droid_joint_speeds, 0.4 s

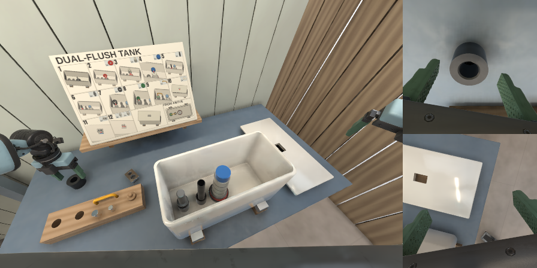R joints 146 87 -107 124 -100 98 79, 408 -472 331, 24 -24 -94, -70 -71 0, 110. L joints 104 66 -107 73 -85 70 11, 465 542 61, -12 -1 -99, 8 -100 0, 79. Torso joints 428. Base. Head -1 47. Camera 182 -1 617, 68 -1 -73, -2 -100 0

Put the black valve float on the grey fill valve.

[0.00, 0.00, 0.00, 0.00, 0.00, 0.00, 0.00, 0.00, -0.17, -0.07, 0.00, -0.12, 0.03, -0.16, -0.05, 0.28, 0.000, 0.000, 0.000, 0.000, 0.00, 0.00]
